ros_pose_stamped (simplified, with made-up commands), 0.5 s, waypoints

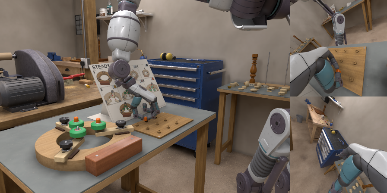R 599 54 574, 0 0 -100, 100 0 0, 119, tips 21 -14 152, 30 130 154, 6 130 155. L 80 611 25, 1 0 -100, 0 100 0, 3, tips 24 -40 133, 27 -72 135, 9 -55 81. Base. Camera -887 663 373, 97 -5 -24, -5 -100 0
right_pose: {position: {x: 0.5987, y: 0.0536, z: 0.5736}, orientation: {x: 0.707, y: 0.707, z: 0.001, w: 0.002}}
right_gripper: {position: 0.1190}
right_thumb: {thumb_x: 0.0213, thumb_y: -0.0136, thumb_z: 0.1519}
right_index: {index_x: 0.0300, index_y: 0.1296, index_z: 0.1536}
right_middle: {middle_x: 0.0057, middle_y: 0.1303, middle_z: 0.1545}
left_pose: {position: {x: 0.0800, y: 0.6115, z: 0.0248}, orientation: {x: -0.002, y: 1.000, z: 0.002, w: 0.003}}
left_gripper: {position: 0.0029}
left_thumb: {thumb_x: 0.0240, thumb_y: -0.0402, thumb_z: 0.1330}
left_index: {index_x: 0.0269, index_y: -0.0723, index_z: 0.1352}
left_middle: {middle_x: 0.0089, middle_y: -0.0548, middle_z: 0.0810}
base: {forward: 0.0000, left: 0.0000, turn_left: 0.000}

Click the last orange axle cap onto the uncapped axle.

right_pose: {position: {x: 0.5989, y: 0.0534, z: 0.5730}, orientation: {x: 0.707, y: 0.707, z: 0.001, w: 0.001}}
right_thumb: {thumb_x: 0.0212, thumb_y: -0.0135, thumb_z: 0.1519}
right_middle: {middle_x: 0.0057, middle_y: 0.1302, middle_z: 0.1545}
left_pose: {position: {x: 0.0393, y: 0.6488, z: 0.0637}, orientation: {x: 0.010, y: 1.000, z: 0.003, w: 0.003}}
left_gripper: {position: 0.0004}
left_thumb: {thumb_x: 0.0243, thumb_y: -0.0424, thumb_z: 0.1317}
left_index: {index_x: 0.0270, index_y: -0.0703, index_z: 0.1338}
left_middle: {middle_x: 0.0089, middle_y: -0.0550, middle_z: 0.0805}
